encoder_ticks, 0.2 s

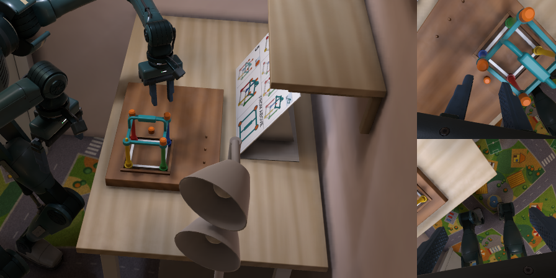R joints 113 25 -90 98 -68 97 -105, 412 -59 316, 0 0 -100, 0 -100 0, 110. L joints 107 64 -103 106 98 -85 4, 452 306 208, 7 -6 -100, -60 -80 0, 36. Torso joints 333. Base. Camera 1065 -677 1262, -29 63 -72, 88 47 5
3335,2332,1026,3167,1278,3146,850,110,3269,2778,878,3253,3160,1078,2091,36,333,0,0,2048

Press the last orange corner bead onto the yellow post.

3336,2331,1026,3165,1279,3148,850,110,3228,2863,858,3324,3123,1137,2003,36,332,0,0,2048
